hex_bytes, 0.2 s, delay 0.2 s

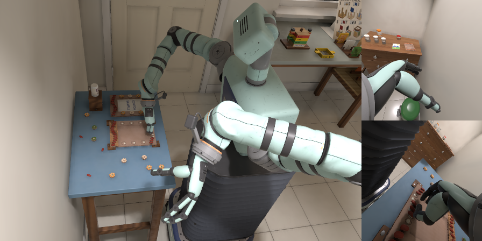R -6 999 913, 0 100 0, 11 0 -99, 4, tips 14 27 91, 15 52 92, 5 36 62. L 32 544 321, -83 55 -12, -32 -28 91, 81, tips 13 10 103, 18 -89 104, 3 -89 105. Base. Camera 1023, 10 71 70, 99 -13 0

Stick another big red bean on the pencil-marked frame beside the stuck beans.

7B88108138097EC78CEF7800800800800800800800800800800800800800800800000800800800800800800800800800800800800
